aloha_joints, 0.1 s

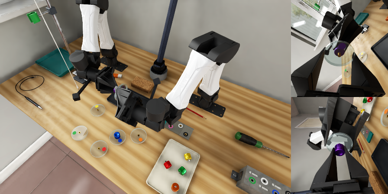R joints 23 4 143 -47 13 -110, 342 -7 186, -18 98 -4, 19 0 -98, 24. L joints 19 15 137 -59 22 111, 337 18 186, 4 -100 -1, -39 0 -92, 69. Camera 618 312 634, -53 -35 -77, -54 84 -1
[0.339, 0.254, 2.387, -1.031, 0.377, 1.935, 0.92, 0.410, 0.064, 2.496, -0.825, 0.234, -1.921, 0.32]

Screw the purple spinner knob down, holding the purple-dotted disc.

[0.339, 0.254, 2.387, -1.031, 0.377, 1.935, 0.78, 0.410, 0.064, 2.503, -0.844, 0.241, -1.909, 0.53]
